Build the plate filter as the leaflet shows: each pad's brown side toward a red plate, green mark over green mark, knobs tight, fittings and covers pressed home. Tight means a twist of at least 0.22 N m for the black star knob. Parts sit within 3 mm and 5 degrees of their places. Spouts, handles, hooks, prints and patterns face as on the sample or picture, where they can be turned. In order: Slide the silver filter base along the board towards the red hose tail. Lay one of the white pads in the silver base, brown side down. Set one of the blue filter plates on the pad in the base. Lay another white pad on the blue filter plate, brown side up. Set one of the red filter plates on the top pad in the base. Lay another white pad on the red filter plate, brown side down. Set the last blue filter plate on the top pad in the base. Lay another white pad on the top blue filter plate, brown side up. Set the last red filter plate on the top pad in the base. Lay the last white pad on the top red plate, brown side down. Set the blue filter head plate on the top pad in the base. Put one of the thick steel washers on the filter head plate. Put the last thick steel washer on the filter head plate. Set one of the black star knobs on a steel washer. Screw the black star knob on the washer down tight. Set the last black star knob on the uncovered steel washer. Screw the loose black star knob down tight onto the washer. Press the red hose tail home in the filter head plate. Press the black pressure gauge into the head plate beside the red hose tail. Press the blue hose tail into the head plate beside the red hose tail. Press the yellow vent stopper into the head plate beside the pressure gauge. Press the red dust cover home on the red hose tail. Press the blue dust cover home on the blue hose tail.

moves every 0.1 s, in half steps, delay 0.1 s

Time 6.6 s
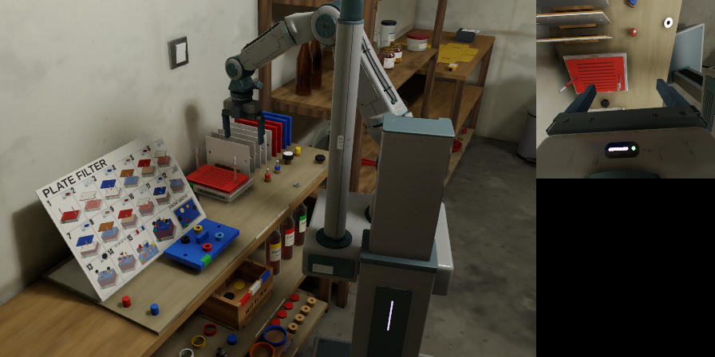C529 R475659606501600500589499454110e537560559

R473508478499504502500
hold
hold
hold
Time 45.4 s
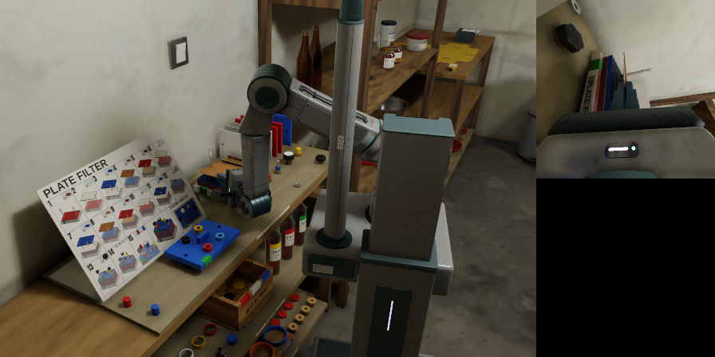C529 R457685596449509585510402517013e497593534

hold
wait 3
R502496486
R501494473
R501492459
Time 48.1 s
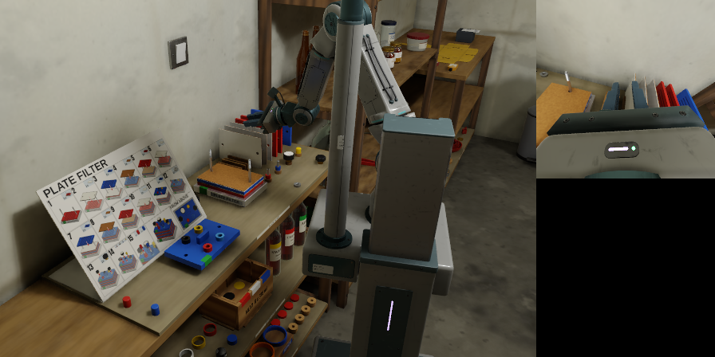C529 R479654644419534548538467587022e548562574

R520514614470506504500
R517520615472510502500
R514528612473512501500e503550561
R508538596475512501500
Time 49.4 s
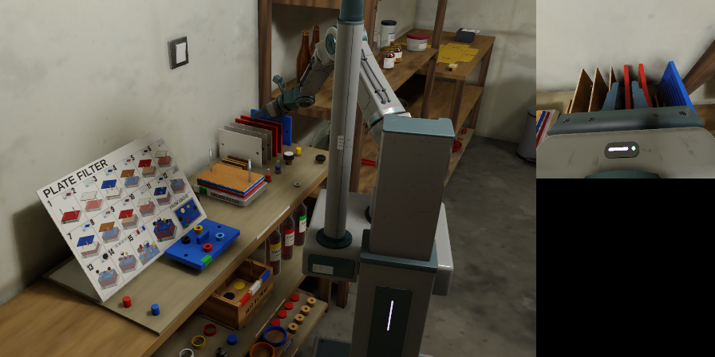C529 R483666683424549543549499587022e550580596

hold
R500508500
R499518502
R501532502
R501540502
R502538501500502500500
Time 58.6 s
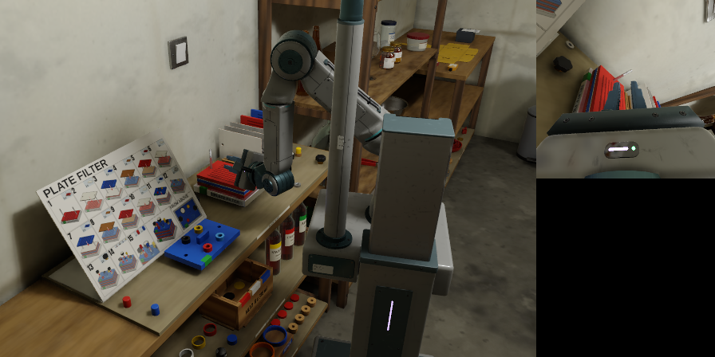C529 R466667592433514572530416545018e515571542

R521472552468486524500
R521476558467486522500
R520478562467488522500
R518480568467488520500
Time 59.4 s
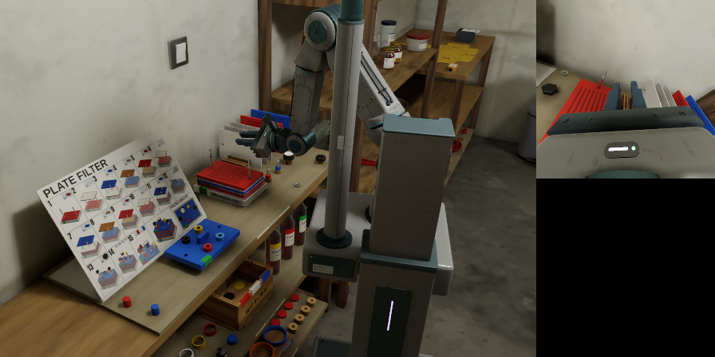C529 R473659618418522553540456580018e537563565

R516500604461500514500e533510551
R512508610461504512500e526520555
R510518611464508510500e521528558
R506528597467510507500e509532555
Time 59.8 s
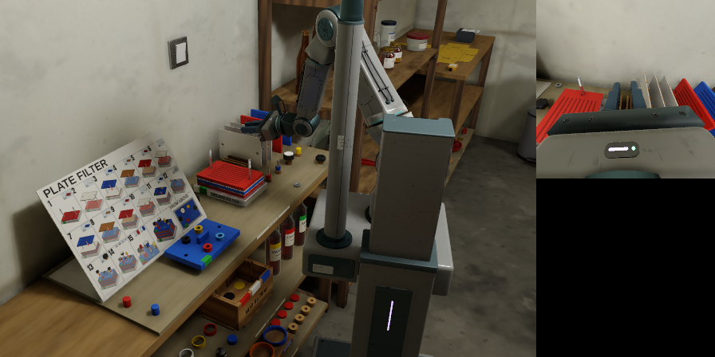C529 R476659636416527547542479588018e542565573

R501536575474510505500
R496532549482508503500
R496524528489506503500
R497512510
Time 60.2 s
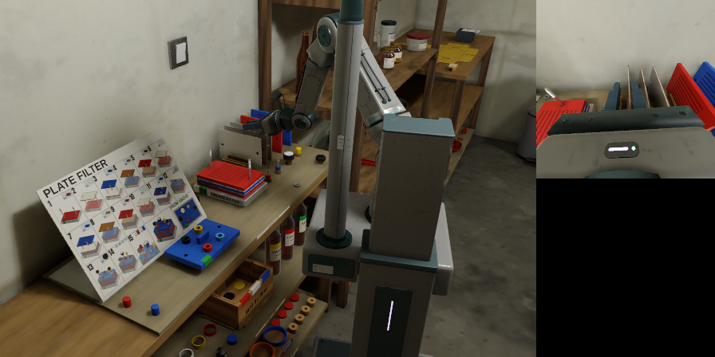C529 R476665653418533547549498587018e543572584

hold
hold
hold
hold
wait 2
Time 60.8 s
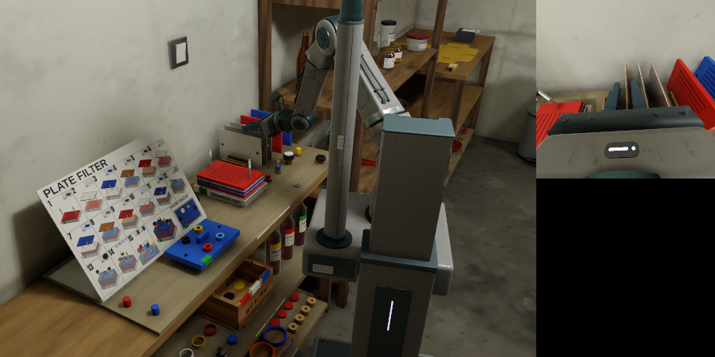C529 R476666654418533547550500587018e542573584

R500508500
R500518500
R500532500
R502538501501500498500
R502536501
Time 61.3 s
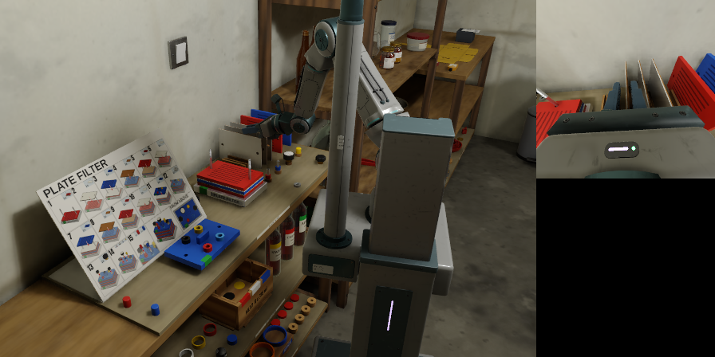C529 R476671654418533547549500587018e541576587

R502524501
R500514500
R500504500
hold
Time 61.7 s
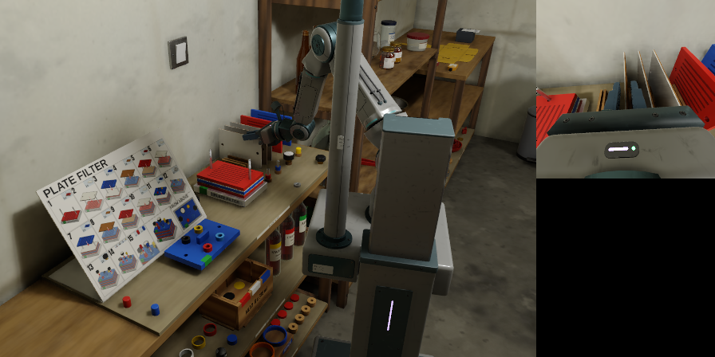C529 R476675654418533547550499587018e540578589

R501498498500500500482
hold
R500500500
hold
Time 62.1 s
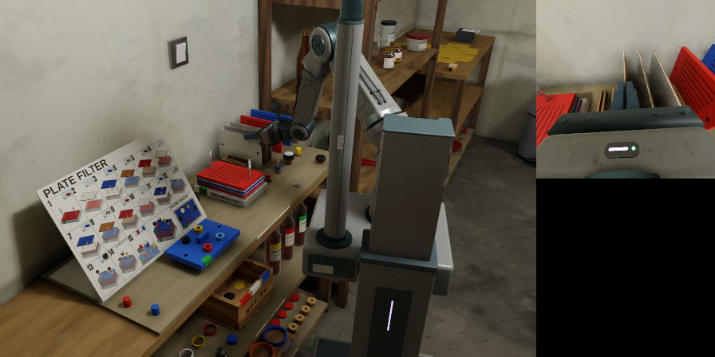C529 R476675654418533547550499587003e540578588

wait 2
R502486501
R502466501
R505434497
R510410495e532440453
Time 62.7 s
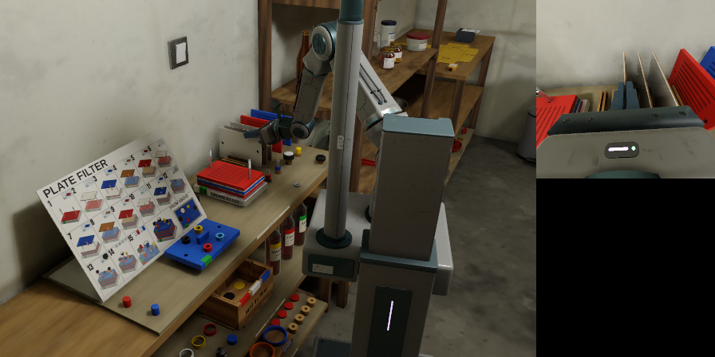C529 R476671654418534547549499587003e542574586

R515398492498500501500e538436446
R515404490497500503500
R513418485491502508500
R510432480485504515500
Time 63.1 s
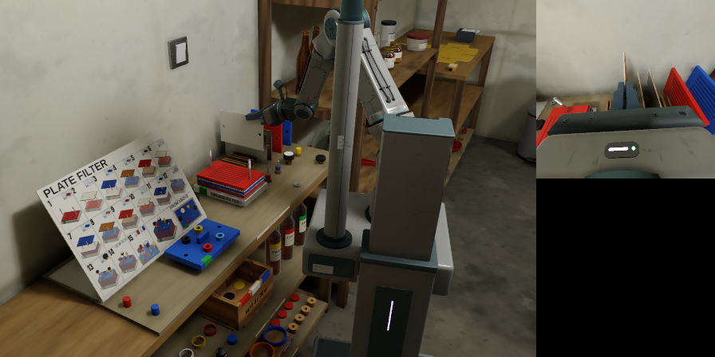C529 R479652652418533547550501587003e550562576

R509446469477504521500
R507456462472504525500
R504468455470504527500
R501478452469504529500
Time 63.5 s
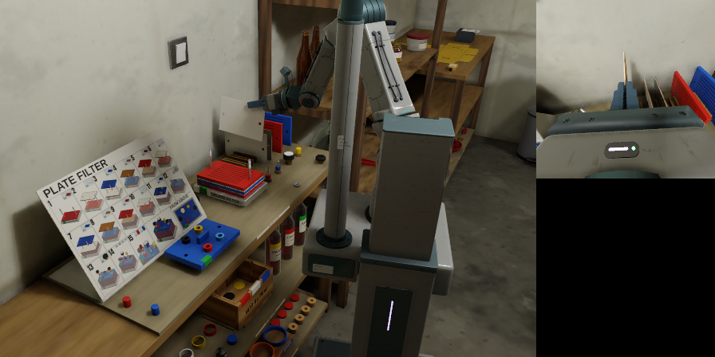C529 R480642646415529544551522583003e557557570

R500492450470502527500
R497500451468500526500
R497506451468500526500
R499510454466500526500
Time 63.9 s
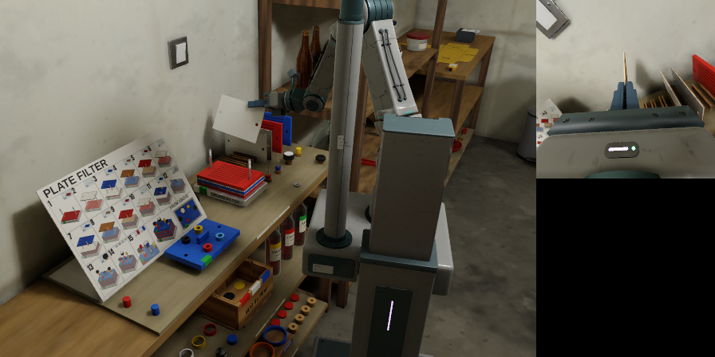C529 R480640636411522540545549575003e559556570

R499516454466498524500e495508511
R498520456467498522500
R494526457467496522500
R493530459465496521500
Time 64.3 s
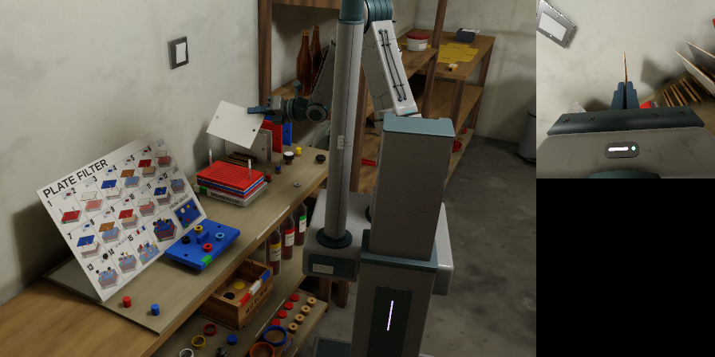C529 R480644627408517534535571561003e558558573

R494534461463494521500
R494536461463492519500
R493540465465492519500
R493546467466492517500
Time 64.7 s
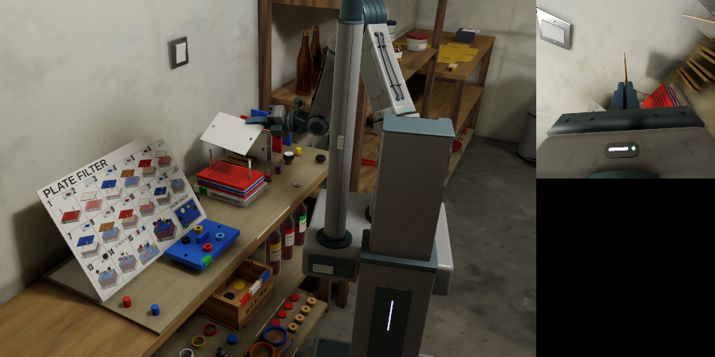C529 R479651619404512527522588542003e556564581

R493552475466492515500
R495552482469492514500
R497542489476492510500
R498528493486496506500e489528524
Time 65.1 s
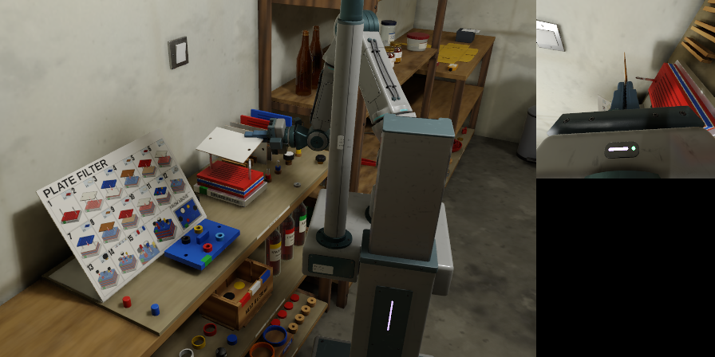C529 R477661615402506519511597522003e554573592

hold
hold
R499500502500500500500
hold
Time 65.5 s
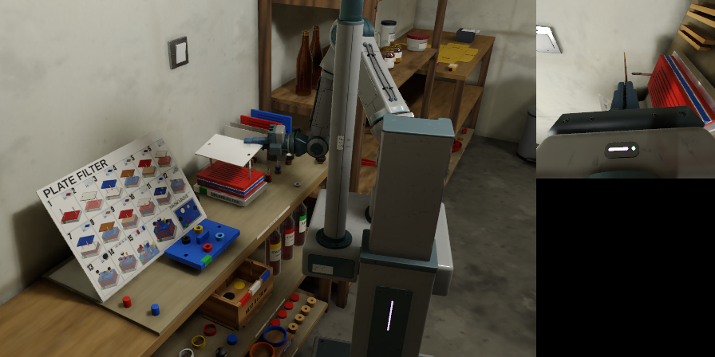C529 R477663614402506518509598518003e553575593

hold
hold
hold
R502508501
R504516501
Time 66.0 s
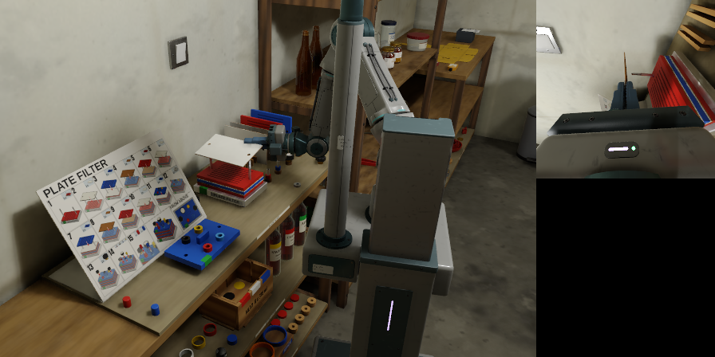C529 R477663614402506518509598518003e553575593

R503524503
R502526501
R500534500
R500542500
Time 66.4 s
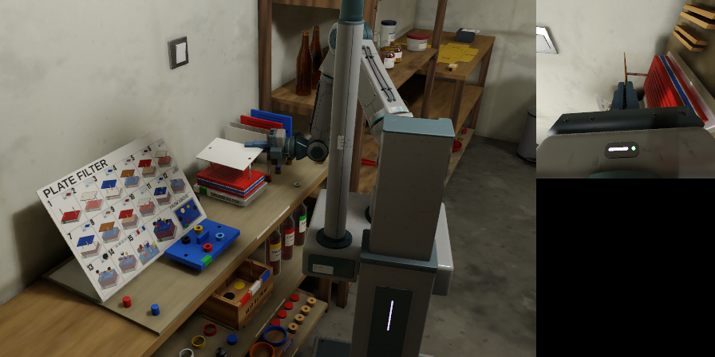C529 R477668614402506518509598518003e552580597

R500552500
R501556498
R501546498
R500530500
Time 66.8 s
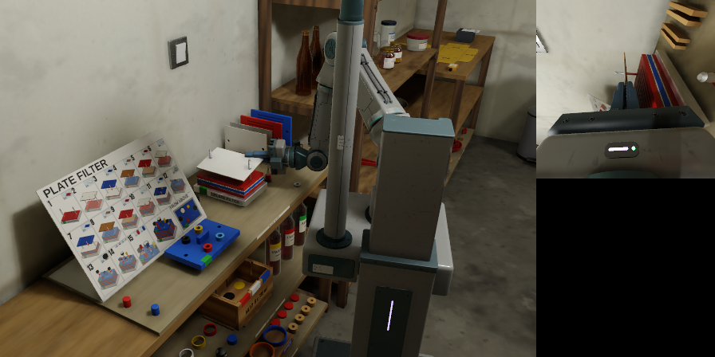C529 R477678614402505518509598518003e550590603

hold
R501504498500500500510
Re493498496
hold
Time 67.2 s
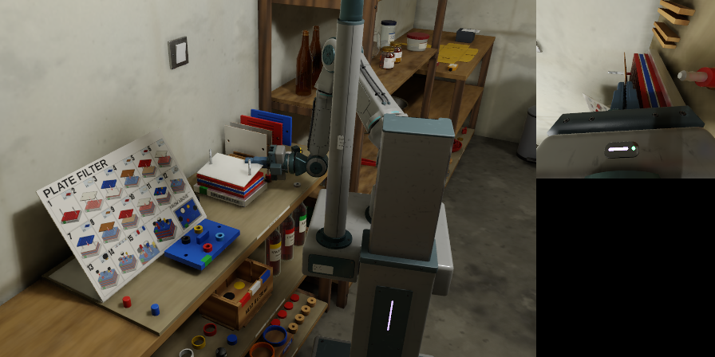C529 R477681614402505518509598518013e549591604

hold
hold
hold
R511498505
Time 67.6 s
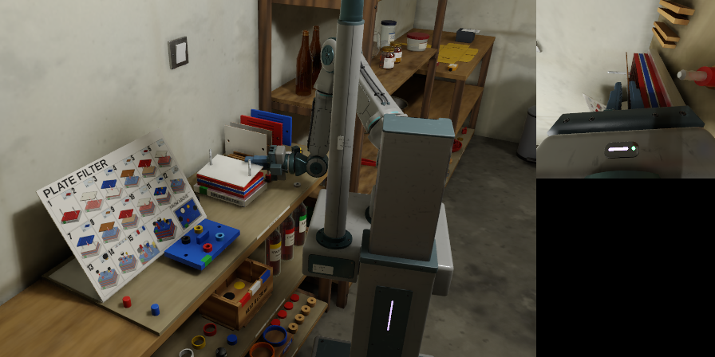C529 R477681614402505518509598518013e548591603

R524496511
R539492517
R543490518501500498500
R539484515503498497500
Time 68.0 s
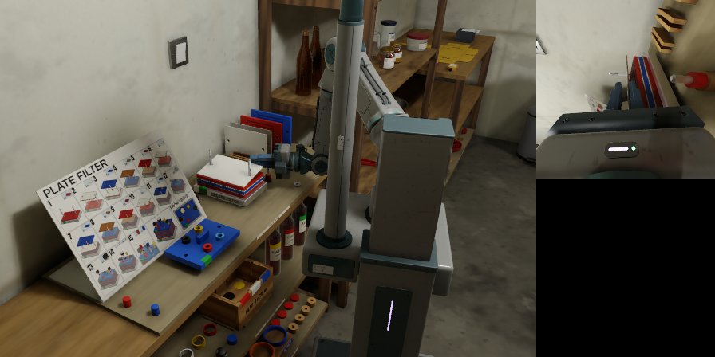C529 R483680617402506518509598518013e553590604

R535476514508498494500
R537466525515496490500
R540456541521496485500
R539456567526494480500e521444462
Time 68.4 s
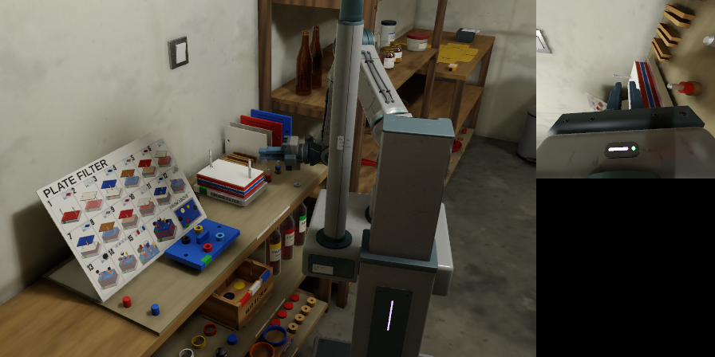C529 R491674622402511516515595527013e558581600

R531460588531494480500e513456468
R522468604533494478500e508474479
R519472609533494478509e507486490
R516476611533496480500e502496499
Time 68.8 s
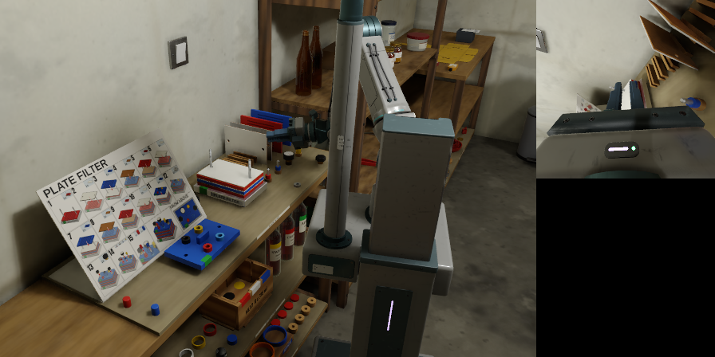C529 R496666641404521516526584548022e560575595

R512480610533496480500
R509486609533498480500
R507486606535500479500
R508490604535500479500
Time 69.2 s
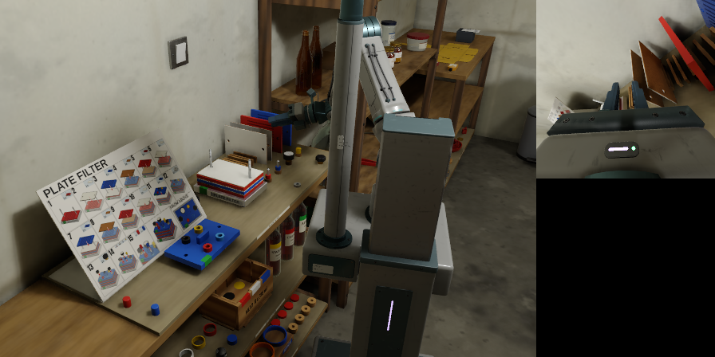C529 R498663663407530520536566566022e560577597

R506492602533500478500
R505496599533500480500
R502498594533502478500e478532519
R499502591533502478500
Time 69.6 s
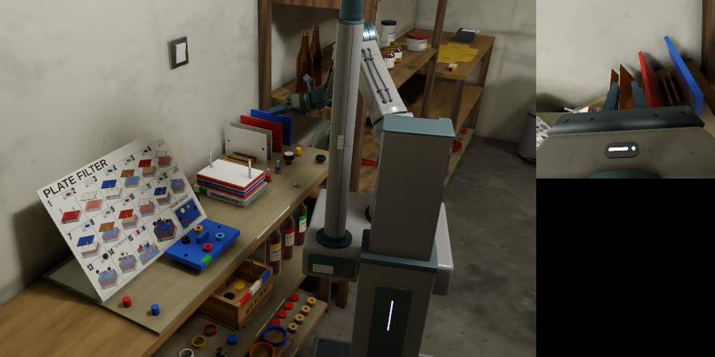C529 R499661683412538528543543579022e557582601

R496504586532500476500
R497510582532500476500
R497512576532500476500
R495518563529500477500
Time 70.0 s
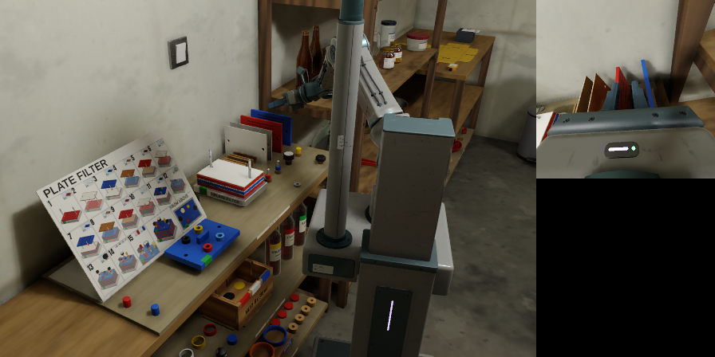C529 R498663700418545537548517586022e553590604

R492520550524500480500
R495518534517500484500
R495512519512500489500
R498506508
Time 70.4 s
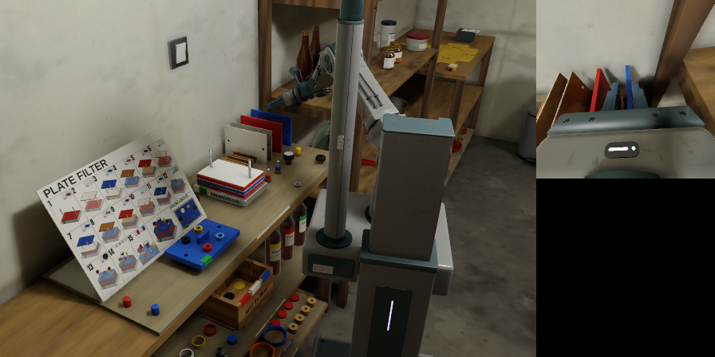C529 R497666708424549543549500587022e550595606

R499502502
hold
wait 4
R500508500
R502518501
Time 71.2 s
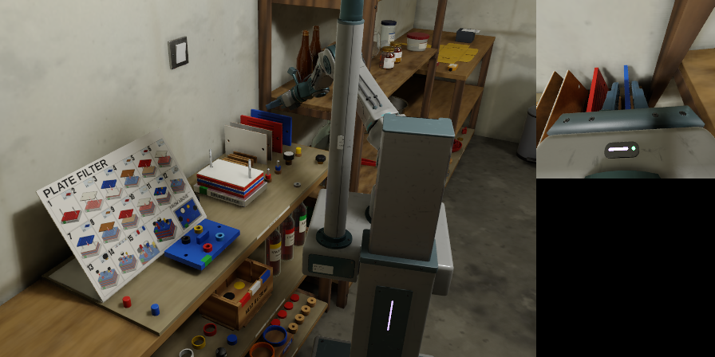C529 R497666708424549543549499587022e550596606

R502534501
R502540499500502500500
R501538498
R500524500
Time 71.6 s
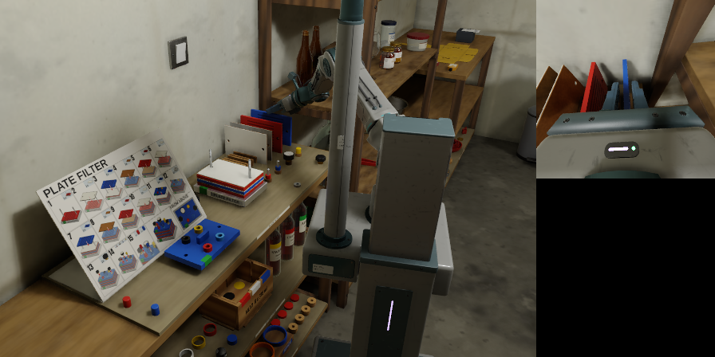C529 R497673708424549544550499587022e550599608

R502514501
hold
R501500498
R499498498502500501478
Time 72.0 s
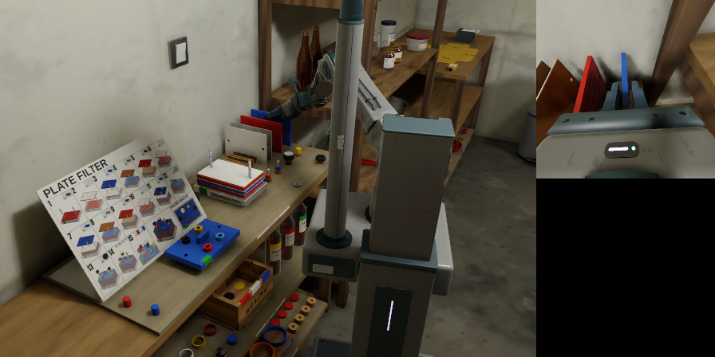C529 R497676708424549544550499587022e550600609

hold
R500500500
hold
R500500500500500500500
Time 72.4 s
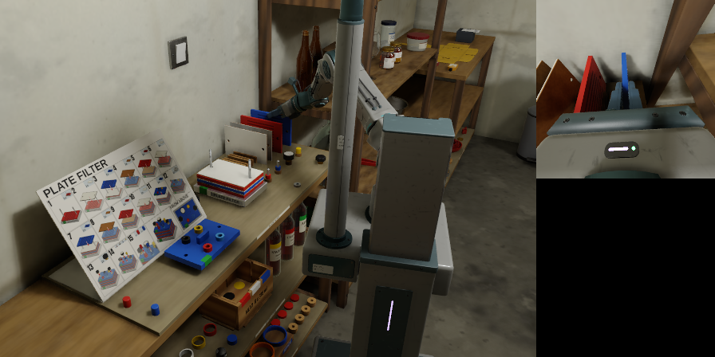C529 R497675708424548544550499587009e550600609

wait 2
R500486500
R502468501
R504434499
R510410495
R513394491
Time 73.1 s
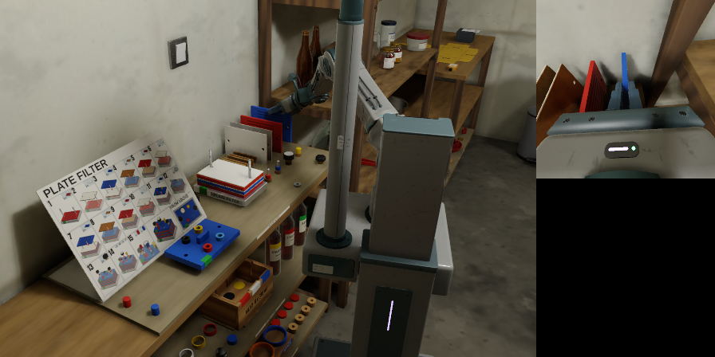C529 R497667708425549544550499587009e551593606

R513394483502496501500
R506402471504492501500
R496410455507488504500
R482422431511486505500e504436449
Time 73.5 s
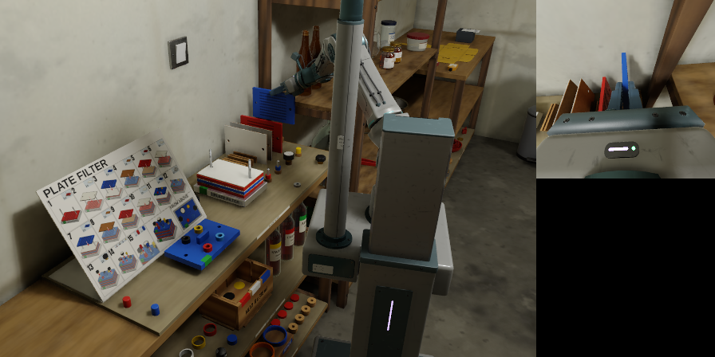C529 R499647703423547542547497588009e553581598

R471434413513484506500e502434440
R463450398515484506500e502436436
R458464392515484504500
R458478390516486502500
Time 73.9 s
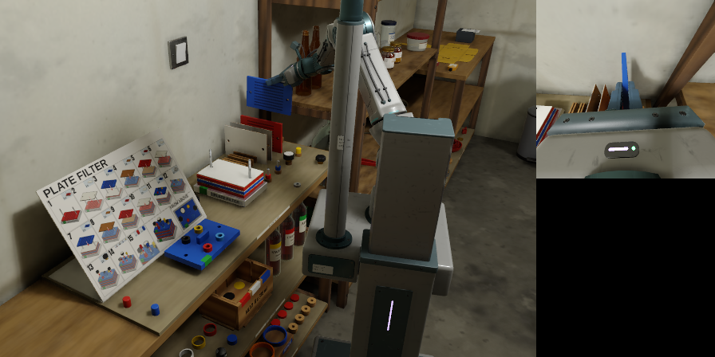C529 R494636686417541538538491592009e554568586

R458484392518488503500
R458492392520490502500
R457496394523492500500
R456500392525496499500
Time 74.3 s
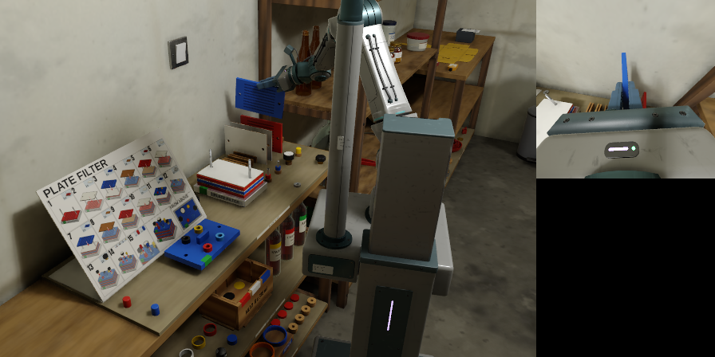C529 R485633664414535537531479593009e555559573

R457504394530498498500e488472440
R457508396532500497500e482476441
R456512398533502495500e479482444
R458516399534506491500e474486445
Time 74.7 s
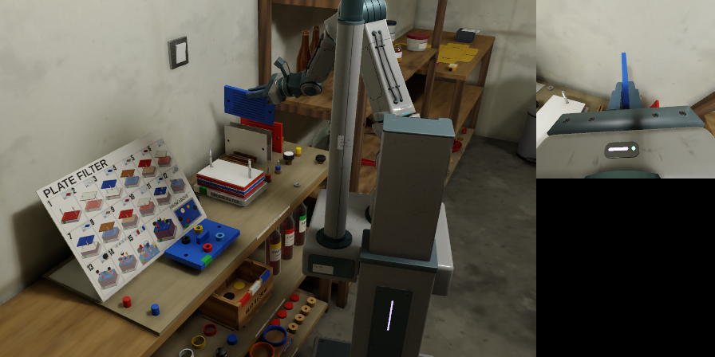C529 R477634643414528543530460587009e552554562

R461520404536508490500e469492448
R463522410537510488500
R465526417537512486500
R468526424536514483500
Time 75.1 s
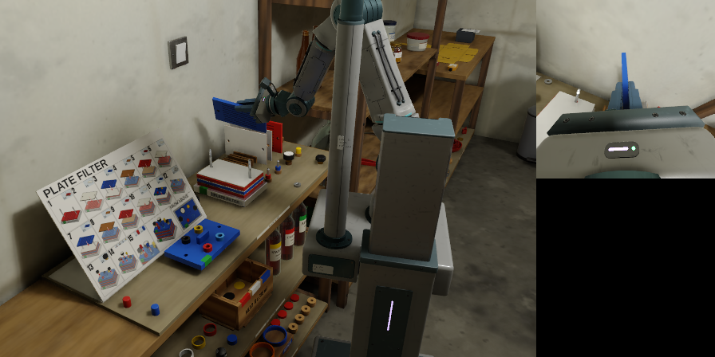C529 R469639624419522554531439573009e545553551

R470528429534514483500
R473532436532516482500
R474534438533516480500
R477536443533516478500
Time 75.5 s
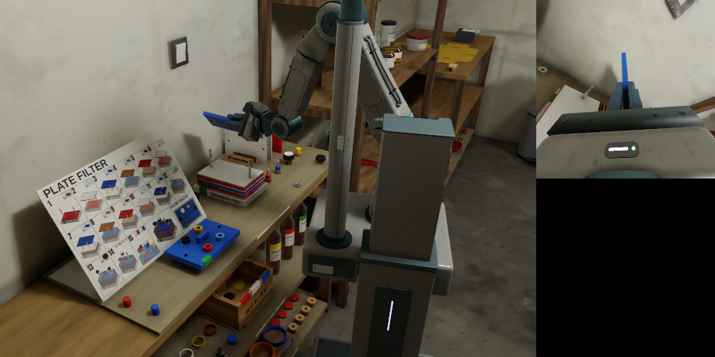C529 R463645610427518566529421553009e534557543

R479538448531518478500
R483542458529518477500
R483546464527518477500
R487548473523516477500
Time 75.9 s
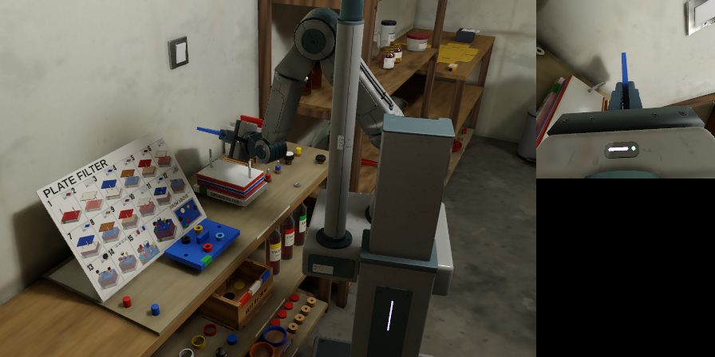C529 R459652601437514576522409535009e523563536

R490546478520514481500
R494534486515512485500
R496522493511508491500
R501510498505504495500
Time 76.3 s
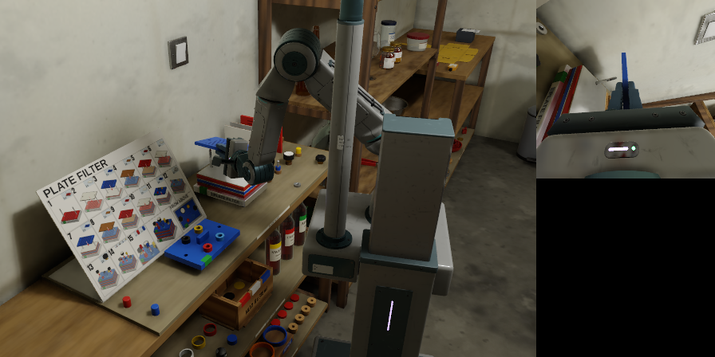C529 R457662596448510585512403519009e511574529

hold
hold
hold
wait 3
R500506500502500499500e492508491
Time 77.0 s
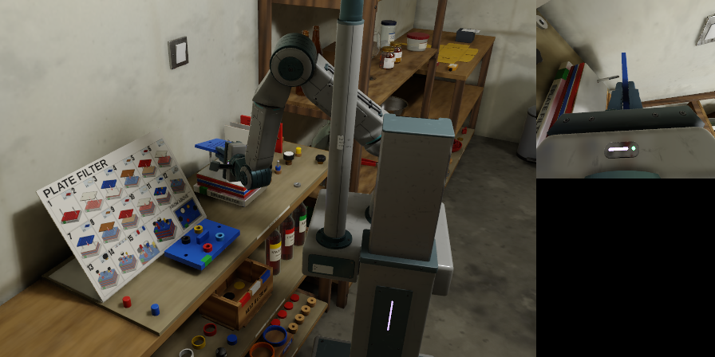C529 R457663596449510585511402518009e511574528

R498516499
R499524498
R500526500500498500500
R502528501
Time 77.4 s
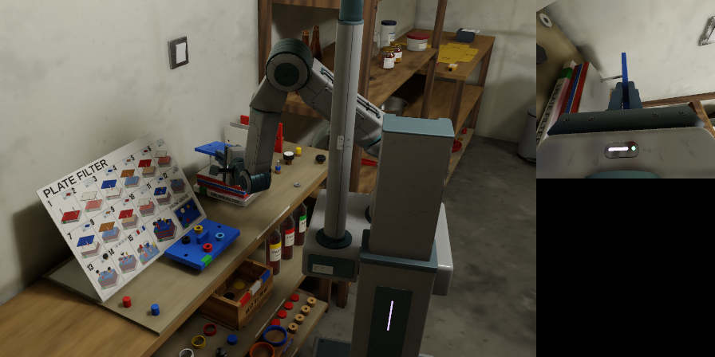C529 R457667595448510585510402517009e507578528

R500532500
R500544500
R501552498
R501546498
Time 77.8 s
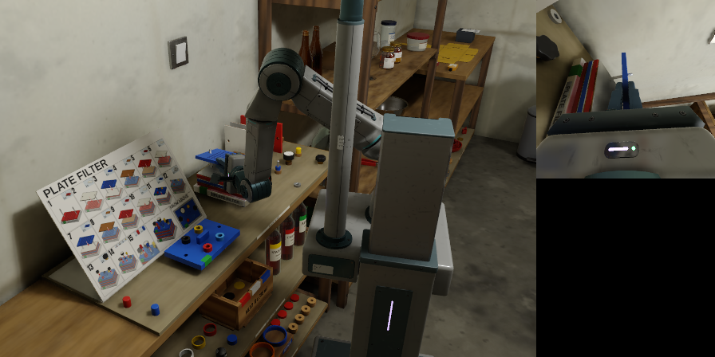C529 R457675596448510585510402517009e502585528

R501530498
R500514500
R501506498500500500510
R501500498500500500509
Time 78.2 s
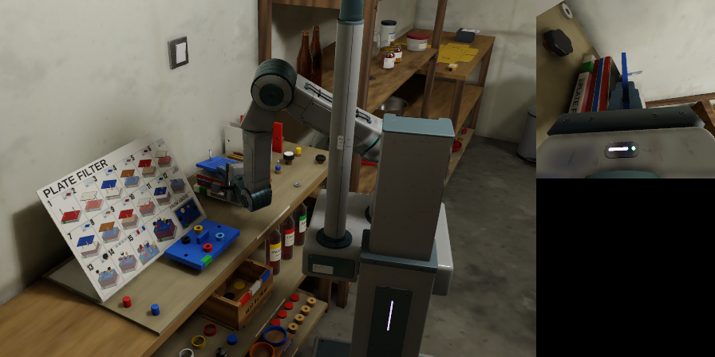C529 R457680596448510585510402517018e500589528

hold
R500498500
hold
R501500502
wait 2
